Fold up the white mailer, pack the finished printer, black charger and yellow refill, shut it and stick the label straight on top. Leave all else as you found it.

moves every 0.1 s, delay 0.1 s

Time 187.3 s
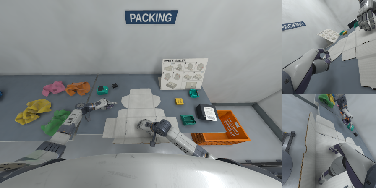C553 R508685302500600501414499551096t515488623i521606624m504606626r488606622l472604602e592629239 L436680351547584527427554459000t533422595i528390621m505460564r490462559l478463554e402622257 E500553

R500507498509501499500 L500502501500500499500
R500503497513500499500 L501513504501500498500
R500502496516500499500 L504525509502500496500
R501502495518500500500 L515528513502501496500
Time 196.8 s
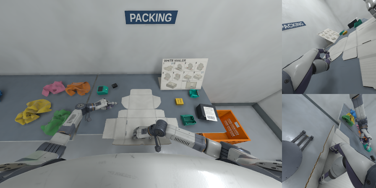C553 R503685289500600500400500503096t515488623i521606624m504607626r488606622l472604602e600622259 L436680350547584527427554458000t533422595i528390621m505460564r490462559l478463554e402622256 E500553

Ri500499500
Rt501501500
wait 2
Rt501502500
Ri500499500
Rt501502500i500498501
Rt501504501i500496501
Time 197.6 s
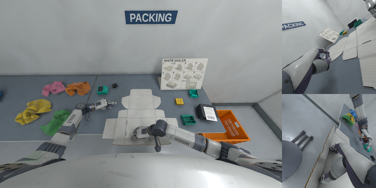C553 R503685289500600500400500503096t515490623i521605624m504607626r488606622l472604602e600622259 L436680350547584527427554458000t533422595i528390621m505460564r490462559l478463554e402622256 E500553

Ri500495502
R500500501i500496501
R502498508500504500500i500495502
R503496516500508500500i500497501
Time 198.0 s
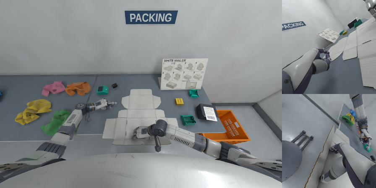C553 R503684291500600500400500504096t516493623i521601626m504607626r488606622l472604602e600622259 L436680350547584527427554458000t533422595i528390621m505460564r490462559l478463554e402622256 E500553

R505496517500513500500t499497500i500503499
R506498514500517500500t499496500i500505499
R507500510500518500500t499496500i500507498
R507500509501518500500
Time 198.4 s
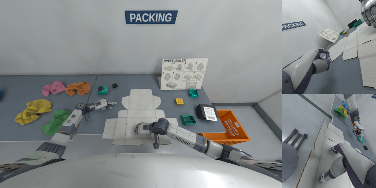C553 R505683297500600499403500526096t515489623i521603625m504607626r488606622l472604602e600623254 L436680350547584527427554458000t533422595i528390621m505460564r490462559l478463554e402622256 E500553

R507500508501518500500t500499500
R506500508500518500500i500501500
R504504506500514500500
R503507503501508500500
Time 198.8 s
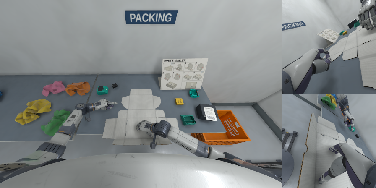C553 R508684300500600500413500549096t515488623i521605625m504607626r488606622l472604602e599626247 L436680350547584527427554458000t533422595i528390621m505460564r490462559l478463554e402622256 E500553

R502508500505503499500
R500506498510501499500
R500505496515500499500
R500504496518500499500
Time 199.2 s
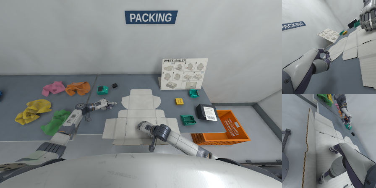C553 R508686300500599512414494551096t515487623i521604625m504606625r488606622l472604602e598627239 L436680350547584527427554458000t533422595i528390621m505460564r490462559l478463554e402622256 E500553

R500503495519500499500
R500504496517500500500 L500500500
R501504498511500500500
R501503499t501502501
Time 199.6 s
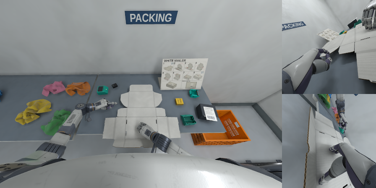C553 R508686299501594534414484549096t514486622i521604625m504607625r488606622l472604602e595628227 L436680350547584527427554458000t533422595i528390621m505460564r490462559l478463554e402622257 E500553

hold
hold
Rt502502501
Rm500499500 L501507502501500499500
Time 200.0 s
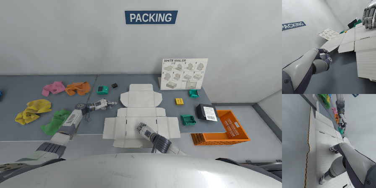C553 R508686299502594534415484549096t514487623i521604625m504607625r488606622l472604602e595628226 L436680350547584527427554458000t533422595i528390621m505460564r490462559l478463554e402622256 E500553

L502520505502501497500
R501503501t502502501 L510528509502501496500
L522525514501502497500
Rt503503501 L531517515500503499500
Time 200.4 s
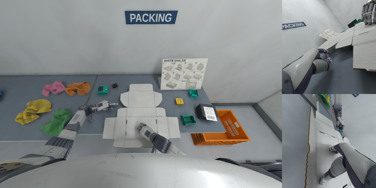C553 R508686299502594534414484549096t514487623i521604625m504606625r488606622l472604602e595627226 L441689353551581528429559461000t533422595i528390621m505460564r490462559l478463554e411623266 E500553

L535508514500504500500
L535503511500504500500
L533500509500504500500
R501503502501497498500m500501500 L532500507500504500500
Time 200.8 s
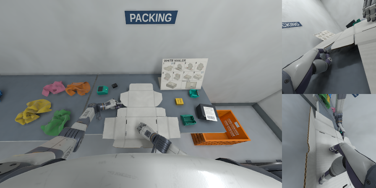C553 R508686299502594535414483549096t515488623i521604625m504606625r488606622l472604602e595627226 L455691358553581525427559465000t533422595i528390621m505460564r490462559l478463554e420623275 E500553

R501501504501493492500t503502501 L530500507500504501500
R502501506502490487500 L523500505i501500500
R501501507504489486500 L512500503500501500500
R501503506505488488500t498499499m501501500
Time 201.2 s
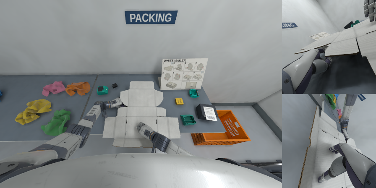C553 R508685301510591540408493538096t518490624i521605625m503605625r488606622l472604602e596628233 L464691360554581523426559468000t533422595i529390621m505460564r490462559l478463554e424622278 E500553

R501504506506487489500 Li500500501
R503506507507486492500t498498499i501502499m502502500
R504508508508485495500 L500500501
R504510509508485497500t499499500i503503499m500500501 Li500499500
